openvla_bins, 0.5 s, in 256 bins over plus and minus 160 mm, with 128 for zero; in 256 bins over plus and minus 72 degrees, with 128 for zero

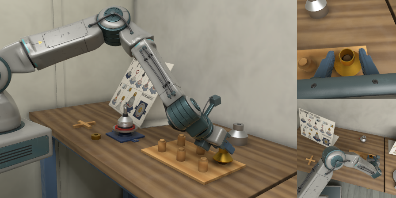R 226 145 925, 61 49 63, 63 18 -75, 46. Base. Camera 1201, 3 -98 -22

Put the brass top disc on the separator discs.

128 128 128 128 128 128 50 128 128 128
